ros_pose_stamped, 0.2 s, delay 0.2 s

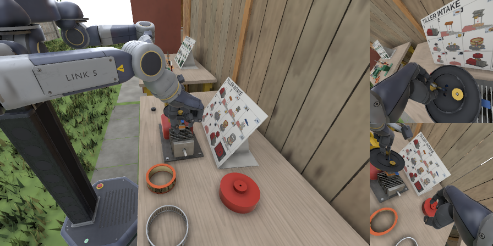R 464 -291 321, 0 0 -100, 90 43 0, 22, tips 14 21 125, 16 73 125, 7 43 74, -10 41 66, -22 39 60. L 502 45 222, 1 0 -100, -74 -67 0, 10, tips 15 -29 124, 15 -64 125, 6 -44 74, -10 -40 65, -21 -39 60. Base. Camera 380 -688 606, 18 81 -56, 98 -20 1
right_pose: {position: {x: 0.4638, y: -0.2908, z: 0.3208}, orientation: {x: -0.534, y: -0.846, z: 0.000, w: 0.002}}
right_gripper: {position: 0.0217}
right_thumb: {thumb_x: 0.0143, thumb_y: 0.0212, thumb_z: 0.1248}
right_index: {index_x: 0.0155, index_y: 0.0725, index_z: 0.1254}
right_middle: {middle_x: 0.0065, middle_y: 0.0433, middle_z: 0.0740}
right_ring: {ring_x: -0.0096, ring_y: 0.0407, ring_z: 0.0656}
right_little: {little_x: -0.0217, little_y: 0.0391, little_z: 0.0596}
left_pose: {position: {x: 0.5018, y: 0.0445, z: 0.2223}, orientation: {x: -0.914, y: 0.406, z: -0.002, w: 0.002}}
left_gripper: {position: 0.0098}
left_thumb: {thumb_x: 0.0153, thumb_y: -0.0292, thumb_z: 0.1240}
left_index: {index_x: 0.0152, index_y: -0.0643, index_z: 0.1247}
left_middle: {middle_x: 0.0063, middle_y: -0.0437, middle_z: 0.0738}
left_ring: {ring_x: -0.0097, ring_y: -0.0403, ring_z: 0.0654}
left_little: {little_x: -0.0211, little_y: -0.0388, little_z: 0.0596}
base: {forward: 0.0000, left: 0.0000, turn_left: 0.000}

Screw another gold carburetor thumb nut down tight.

right_pose: {position: {x: 0.4632, y: -0.2899, z: 0.3209}, orientation: {x: -0.534, y: -0.846, z: 0.000, w: 0.002}}
right_gripper: {position: 0.0222}
right_thumb: {thumb_x: 0.0137, thumb_y: 0.0208, thumb_z: 0.1248}
right_index: {index_x: 0.0155, index_y: 0.0726, index_z: 0.1254}
right_middle: {middle_x: 0.0065, middle_y: 0.0433, middle_z: 0.0742}
right_ring: {ring_x: -0.0096, ring_y: 0.0407, ring_z: 0.0657}
right_little: {little_x: -0.0215, little_y: 0.0391, little_z: 0.0597}
left_pose: {position: {x: 0.5008, y: 0.0448, z: 0.2215}, orientation: {x: -0.639, y: 0.769, z: 0.000, w: 0.002}}
left_gripper: {position: 0.0000}
left_thumb: {thumb_x: 0.0159, thumb_y: -0.0459, thumb_z: 0.1189}
left_index: {index_x: 0.0173, index_y: -0.0492, index_z: 0.1206}
left_middle: {middle_x: 0.0064, middle_y: -0.0438, middle_z: 0.0683}
left_ring: {ring_x: -0.0096, ring_y: -0.0403, ring_z: 0.0602}
left_little: {little_x: -0.0202, little_y: -0.0393, little_z: 0.0555}
base: {forward: -0.0001, left: 0.0000, turn_left: 0.000}
